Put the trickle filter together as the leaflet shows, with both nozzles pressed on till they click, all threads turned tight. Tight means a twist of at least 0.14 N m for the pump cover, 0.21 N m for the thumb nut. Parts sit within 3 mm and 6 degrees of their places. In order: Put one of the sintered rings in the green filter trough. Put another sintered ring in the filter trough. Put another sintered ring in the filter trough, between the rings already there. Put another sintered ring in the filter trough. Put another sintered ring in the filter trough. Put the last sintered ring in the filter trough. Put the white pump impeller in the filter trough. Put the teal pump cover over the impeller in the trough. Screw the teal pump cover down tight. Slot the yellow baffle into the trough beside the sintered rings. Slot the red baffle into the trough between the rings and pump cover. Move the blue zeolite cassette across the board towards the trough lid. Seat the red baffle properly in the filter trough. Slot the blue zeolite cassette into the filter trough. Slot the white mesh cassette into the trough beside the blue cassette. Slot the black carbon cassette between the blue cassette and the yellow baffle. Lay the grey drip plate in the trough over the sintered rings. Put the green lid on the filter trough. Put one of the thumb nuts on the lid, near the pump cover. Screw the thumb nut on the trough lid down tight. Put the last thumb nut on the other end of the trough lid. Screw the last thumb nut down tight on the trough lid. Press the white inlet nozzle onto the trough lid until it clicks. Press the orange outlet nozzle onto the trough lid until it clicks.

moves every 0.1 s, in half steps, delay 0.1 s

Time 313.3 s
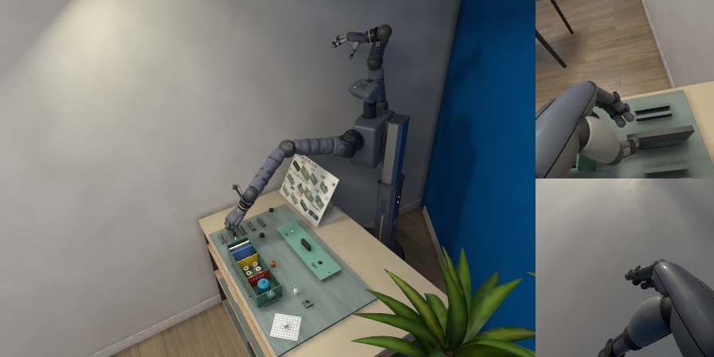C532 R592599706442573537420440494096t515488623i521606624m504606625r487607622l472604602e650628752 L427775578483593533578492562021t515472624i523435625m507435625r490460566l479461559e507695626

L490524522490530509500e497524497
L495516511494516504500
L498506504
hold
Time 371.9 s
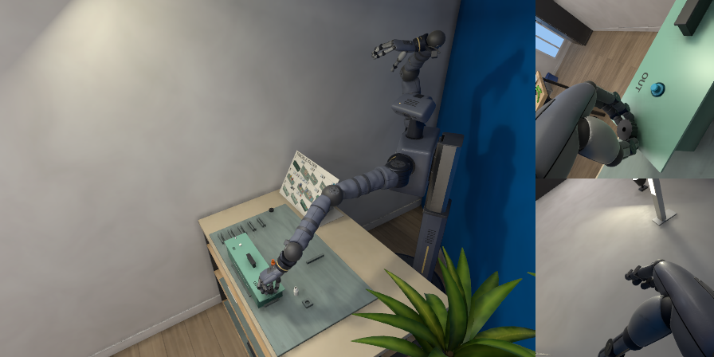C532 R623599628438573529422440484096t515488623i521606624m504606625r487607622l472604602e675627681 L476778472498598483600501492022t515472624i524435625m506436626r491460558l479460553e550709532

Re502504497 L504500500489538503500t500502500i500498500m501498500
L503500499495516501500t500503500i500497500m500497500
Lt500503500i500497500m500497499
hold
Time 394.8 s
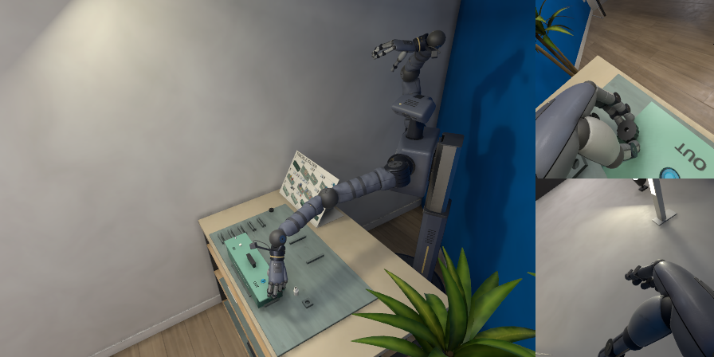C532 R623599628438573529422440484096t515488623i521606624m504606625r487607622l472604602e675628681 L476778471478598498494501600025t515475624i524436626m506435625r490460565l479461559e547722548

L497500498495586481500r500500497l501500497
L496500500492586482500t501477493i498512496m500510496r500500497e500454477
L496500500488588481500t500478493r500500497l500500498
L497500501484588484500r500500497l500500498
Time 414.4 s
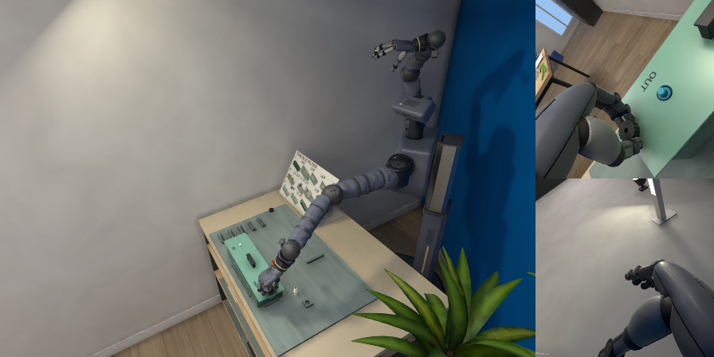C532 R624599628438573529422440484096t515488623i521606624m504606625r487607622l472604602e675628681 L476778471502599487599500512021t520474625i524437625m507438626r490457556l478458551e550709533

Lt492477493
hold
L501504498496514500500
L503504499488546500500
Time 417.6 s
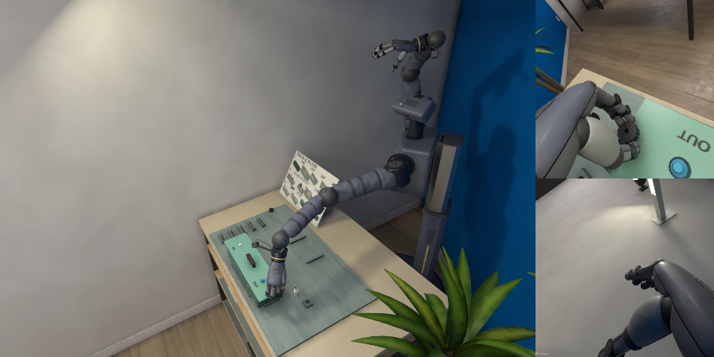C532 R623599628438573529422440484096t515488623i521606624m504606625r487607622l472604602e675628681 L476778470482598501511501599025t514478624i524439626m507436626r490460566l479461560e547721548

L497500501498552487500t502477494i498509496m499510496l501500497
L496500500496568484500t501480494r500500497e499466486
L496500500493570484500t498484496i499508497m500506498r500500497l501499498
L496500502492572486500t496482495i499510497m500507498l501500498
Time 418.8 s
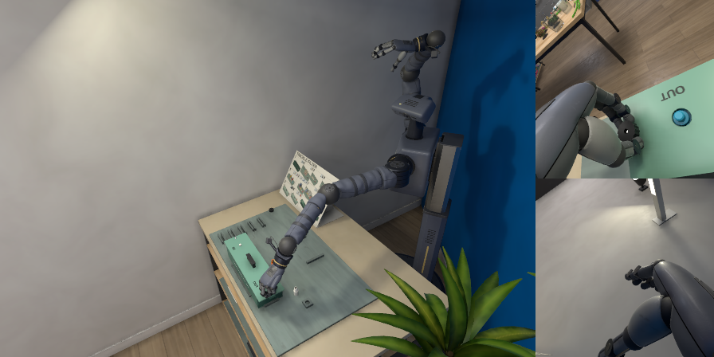C532 R623599628438573529422440484096t515488623i521606624m504606625r487607622l472604602e675628681 L475779471501600499579500561021t521474624i523438625m505439625r490459557l478459552e548710540

L499500502490554494500
L499502502495526497500
Lt489479493i499511497m501505497r499498499
Lt496481494
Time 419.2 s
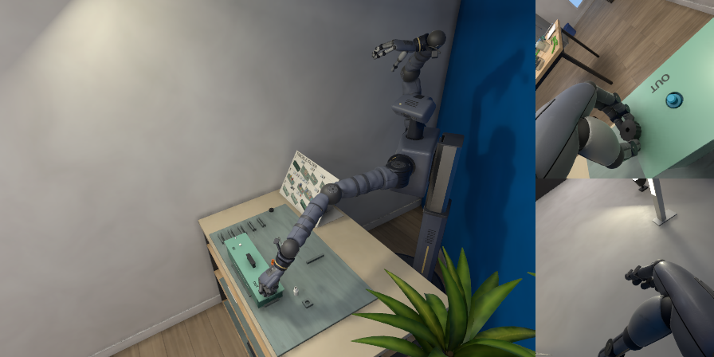C532 R624599628438573529422440484096t515488623i521606624m504606625r487607622l472604602e675628681 L476778470503600493593500537020t513474624i523437625m506441625r490459556l478458551e549709537

Lt498484495i499510497m500504498
L498502503501504498500t499493499i500504499m500502499r500501500
L501502503501506498500t500501500i500499500m499500500
Lt500502500i500498500m500498500
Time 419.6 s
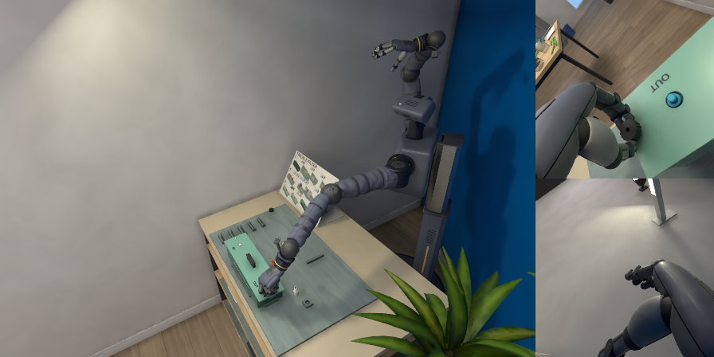C532 R623599628438573529422440484096t515488623i521606624m504606625r487607622l472604602e675628681 L476778470503600493594499535021t511474624i524436625m506440625r490458556l478458551e549709536

L500502504500498500500t500503500i500497500m500497500
L498502503500492500500t500503500i500497500m500496500
L499502502502486501500i500497500
L500502500504478500500t500499500i500497500
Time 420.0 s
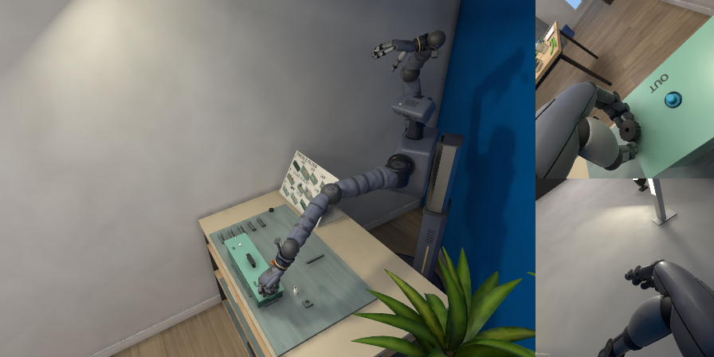C532 R623599628438573529422440484096t515488623i521606624m504606625r487607622l472604602e675628681 L476778471503600493593500537027t511477624i523434625m506437625r490458556l478458551e549709537

L501500498506472501500
L501500498505474503500i500497501
L501502498503480502500
L501500498502488501500i500500501
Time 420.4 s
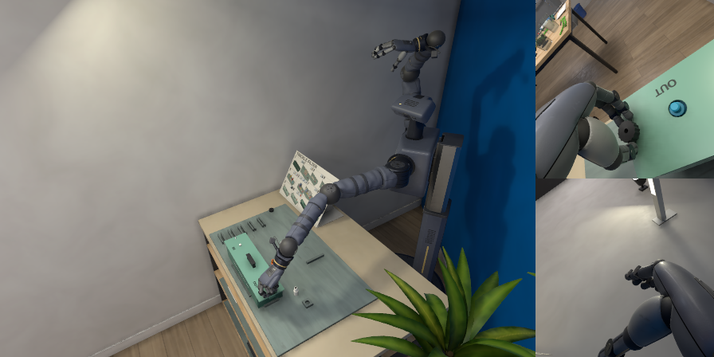C532 R623599628438573529422440484096t515488623i521606624m504606625r487607622l472604602e675628681 L476778471502600497585499552029t511477624i523432625m506435625r490458556l478458551e548710540

Li499500500
L500502500
Li500500499
Lt504499500i501503500m501502500r500501507l501502506
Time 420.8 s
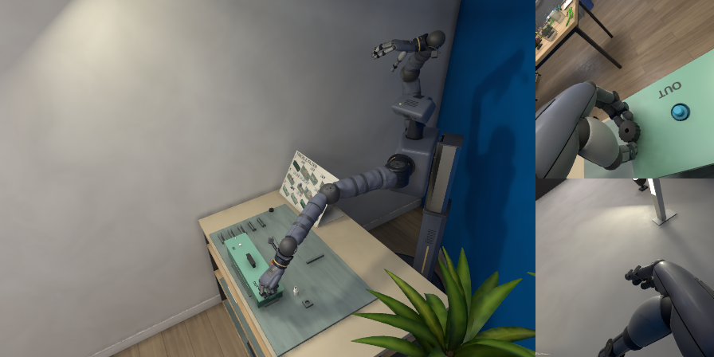C532 R623599628438573529422440484096t515488623i521606624m504606625r487607622l472604602e675628681 L476778471502600498582500557028t511477624i523431626m506435625r490458556l478458551e548711540

L501500503502500501500i501505500m501505500r500502510l501503509
L502498504501502503500
L500498504496526500500i500506500m500501500r500500504
L500500504490552494500t501497500i500502500m500503499e507484472
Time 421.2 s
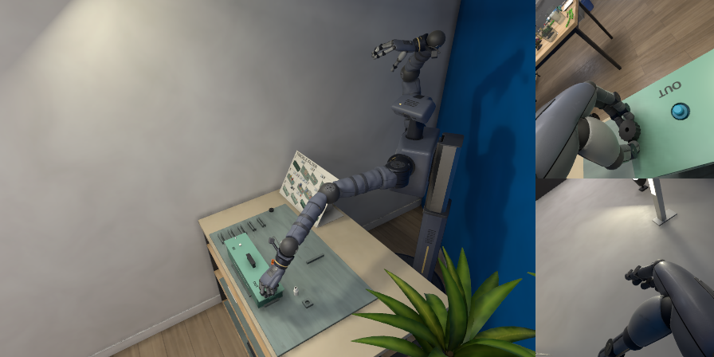C532 R623599628438573529422440484096t515488623i521606624m504606625r487607622l472604602e675628681 L476778471501600497586500551025t515477624i524435626m507437626r490460566l479461560e548709540

L500498504490546494500t501488498i499505498m499506497r500499498l500499498
L501500505495522497500t502481495i498509496m499510495r500500497l501500497
L500500504t501480494i498512496m499511495r500500497l501500497
L500498504500502500500i498513496r500500497l501500497
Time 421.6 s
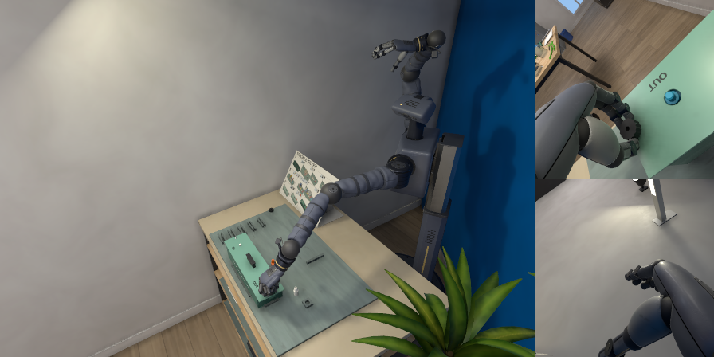C532 R623599627438573529422440484096t515488623i521606624m504606625r487607622l472604602e675628680 L476778471503600492595500533021t515473624i523435625m506439625r490460564l479461558e549708537

Lr500500497
Lr500500497l500500498
L500498504500502500500r500500497l500500498
L499498506496524500500
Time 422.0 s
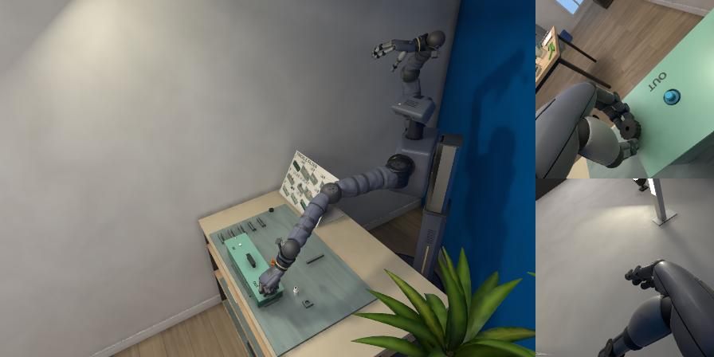C532 R623599628438573529422440484096t515488623i521606624m504606625r487607622l472604602e675628680 L476778471503600492595500532021t515473624i523435625m505439625r490460560l479461555e549708537

L499500506489548498500r500499497l500499498
L499500506489542498500
L499500506496520500500t497481495i500512497l500499498
hold
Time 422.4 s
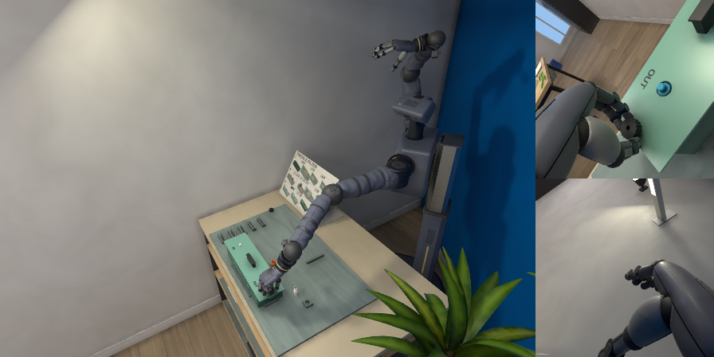C532 R623599627438573529422440484096t515488623i521606624m504606625r487607622l472604602e675628680 L476778470501599486600501509020t519473624i523434625m505441625r490459557l479460552e550707534

Lt494481494m501507497r500499499l500499499
Lt495484495i499511497m500506497
Lt498493499i500505499m500503499
Lt500501500i500499500m499500500r500501501l500501500
Lt500502500i500498500m500498500
L499500506t500503500i500497500m500497499
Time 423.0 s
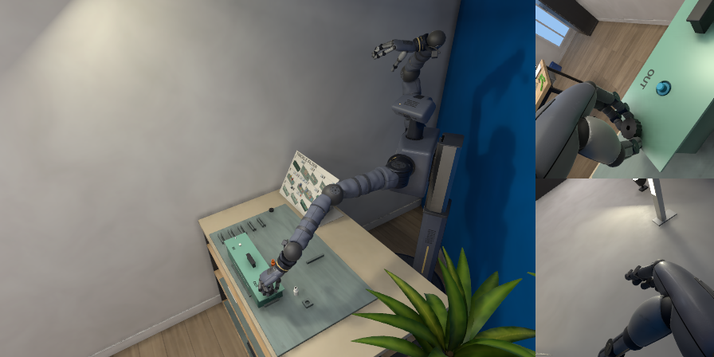C532 R623599628438573529422440484096t515488623i521606624m504606625r487607622l472604602e675628680 L476778471501599486600501509023t520474624i523433626m505440626r490459557l478459551e550707533

Lt500504500i500496500m500497499
Lt498504500i500495500m501491499r500500502l501501502
Lt497501500m501491500r500500506l501501505
Lt497500500i501497500
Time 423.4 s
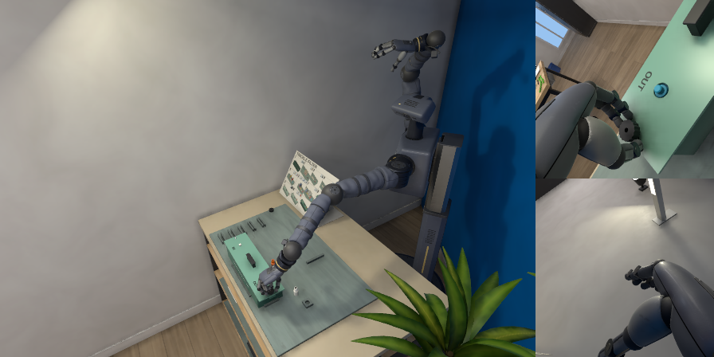C532 R623599628438573529422440484096t515488623i521606624m504606625r487607622l472604602e675628680 L476778472501599486600501508033t519478624i523429626m505432625r491459558l478460553e550707534

Lt498499500m501499501r500500503
Lt498499500r500500502l500500502
Lr500500502
Li500501500l500500502
L500490500r499500502
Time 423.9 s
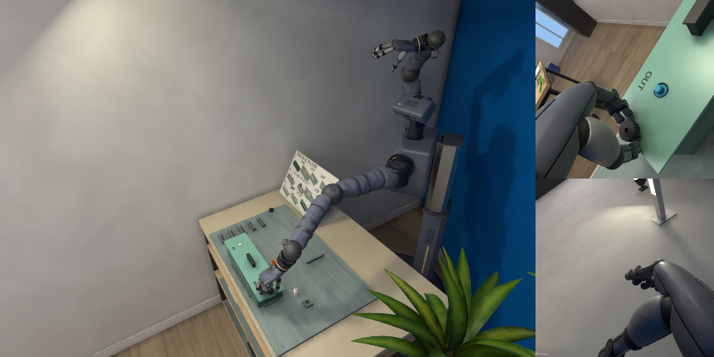C532 R623599628438573529422440484096t515488623i521606624m504606625r487607622l472604602e675628680 L476778471501599486600501508034t515477624i524427625m506429626r491460564l479461557e550707534

L500476500l500500502
L505462515i500502500r500500501
L514458531e489444542
L522456553e488430563
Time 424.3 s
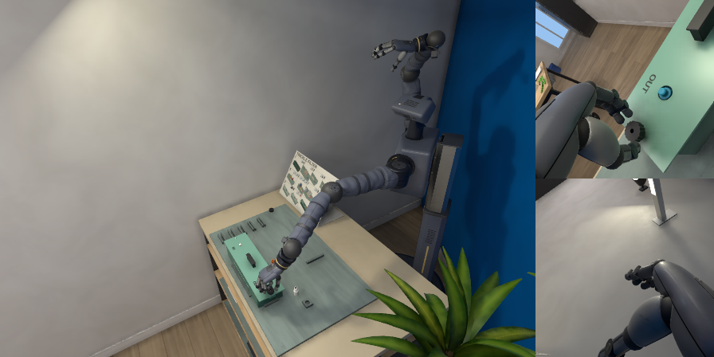C532 R623599628438573529422440484096t515488623i521606624m504606625r487607622l472604602e675628680 L476774472501599486600501508033t515477624i524428625m506429626r490460566l478461559e549703536

L527460567e492430577
L526468562
L519480546
L510492522
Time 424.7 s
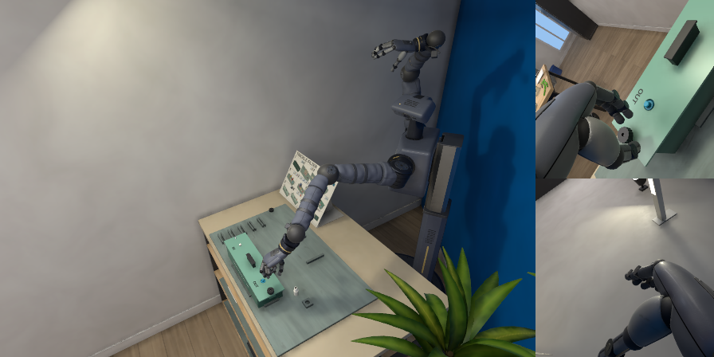C532 R623599628438573529422440484096t515488623i521606624m504606625r487607622l472604602e675628680 L482765486500599486600501508033t515477624i524429625m506429626r490460566l478461560e548688552

L503498506
hold
hold
hold
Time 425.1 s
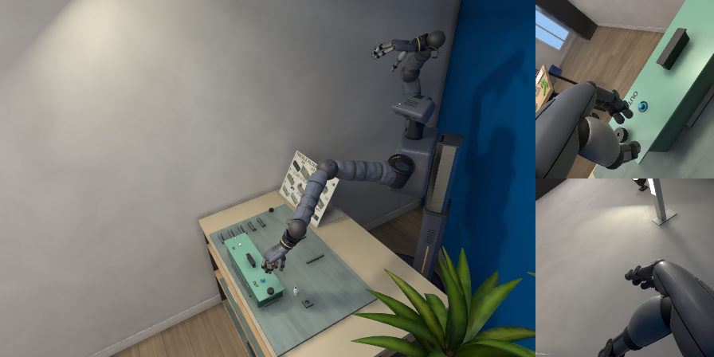C532 R623599628438573529422440484096t515488623i521606624m504606625r487607622l472604602e675628680 L483765487501599486600501508033t515477624i524429625m506429626r490460566l478461560e548687554

B493500500
B479500500
B465500500
B461500501
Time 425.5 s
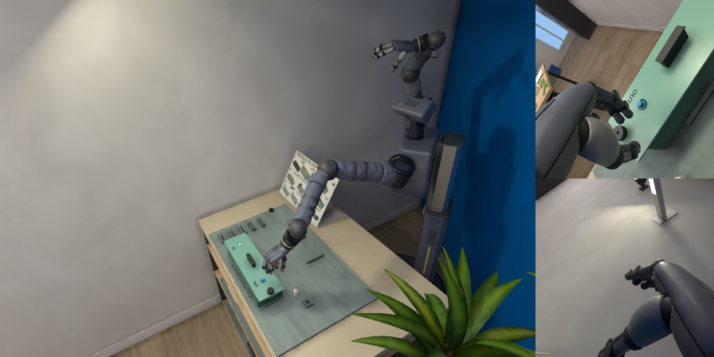C532 R624599627439573529421440485096t515488623i521606624m504606625r487607622l472604602e678628679 L484765487501599485600500508033t515477624i524429625m506429626r490460566l478461560e551687552

B468500501
B484500500
B497500495
B502500486
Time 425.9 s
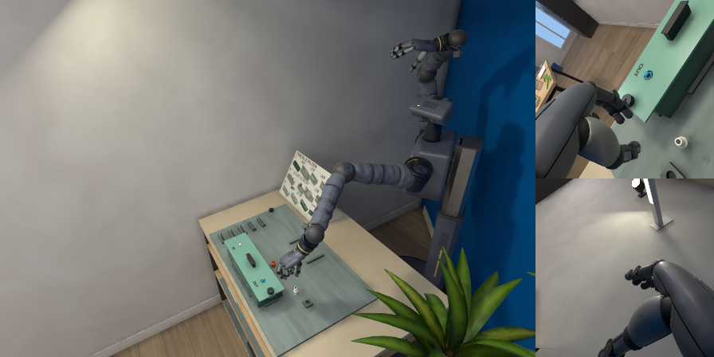C532 R641598617437572530422439484096t515488623i521606624m504606625r487607622l472604602e690628672 L499763477500599486600501508033t515477624i524429625m506429626r490460566l478461560e562687545

B501500473
L503496502 B500500462
R522496494 B500500452
B500500444
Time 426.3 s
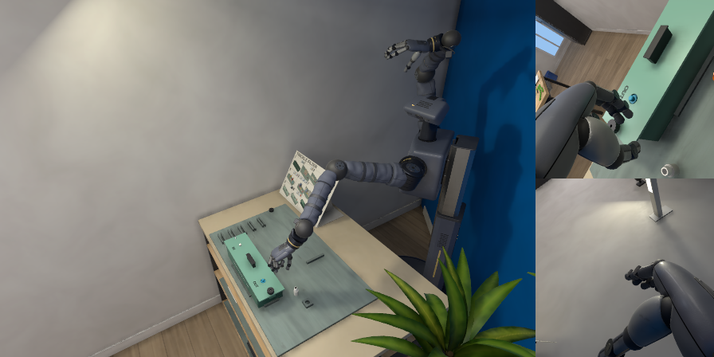C532 R639599623441573534421440491096t515488623i521606624m504606625r487607622l472604602e697628671 L487765496499599486600500499033t515477624i524429625m506429626r490460566l478461560e557687559

L498502505 B500500436
L493504506 B500500430
L497502503 B500500425
B500500422
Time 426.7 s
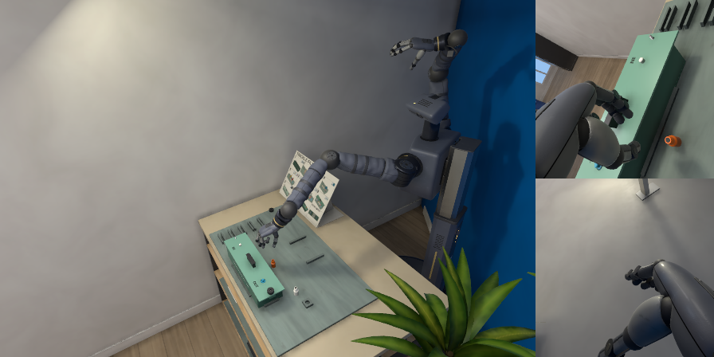C532 R645599631448573544420440504096t515488623i521606624m504606625r487607622l472604602e709628669 L473765531497599486599500483033t515477624i524429625m506429626r490460566l478461560e554687578

B500500420
B500500420
L500500502 B500500421
B500500424
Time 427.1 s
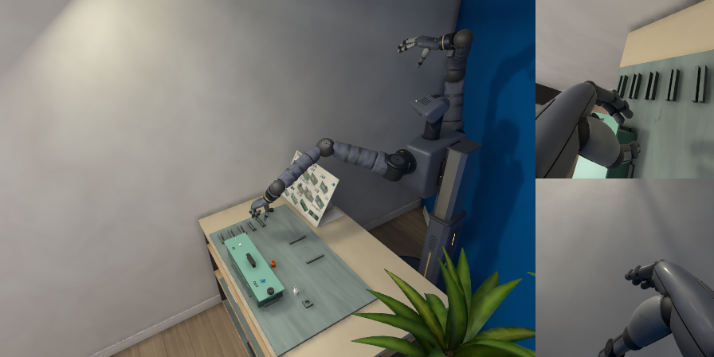C532 R656599639459573555424440523096t515488623i521606624m504606625r487607622l472604602e726628661 L465764582494599487592501460033t515477624i524429625m506429626r490460566l478461560e554688609

B500500428
B500500435
L502498498 B500500443
L499500496 B500500452
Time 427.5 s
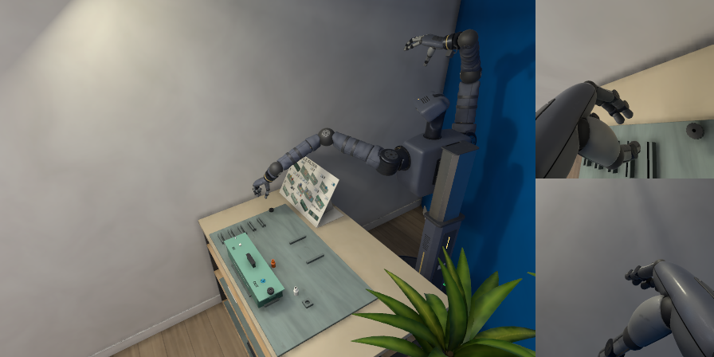C532 R667599645473573563431440540096t515488623i521606624m504606625r487607622l472604602e742628649 L469764634491599489580500440033t515477624i524429625m506429626r490460566l478461560e563687642

B500500461
B500500471
L499500496 B500500482
L498500494 B501500494
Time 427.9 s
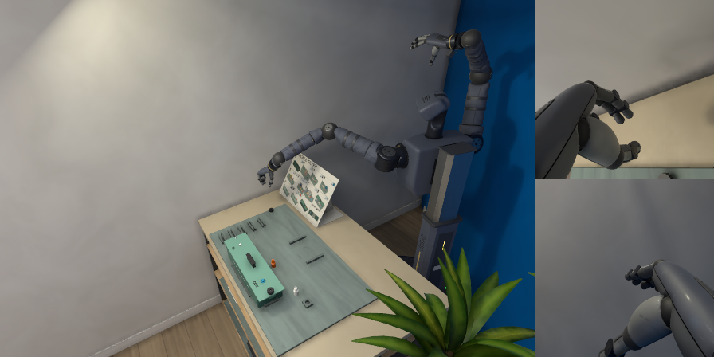C532 R673599647479573565435440547096t515488623i521606624m504606625r487607622l472604602e747628644 L474765655490599490574500432033t515477624i524429625m506429626r490460566l478461560e567688652

R499500498 B505500506
B511500518
B518500530
L499502502 B526501540
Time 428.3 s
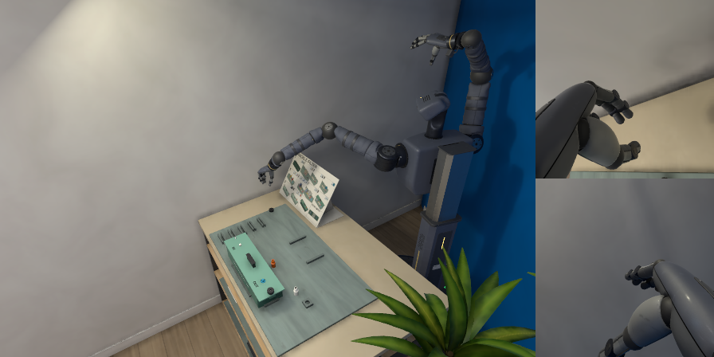C532 R671598648478573565435440546096t515488623i521606624m504606625r487607622l472604602e744628650 L472764653490599490575501434033t515477624i524429625m506429626r490460566l478461560e564688652

L498502501 B533501550
B538502558
R496500503 L498502500 B543503566
B547503572
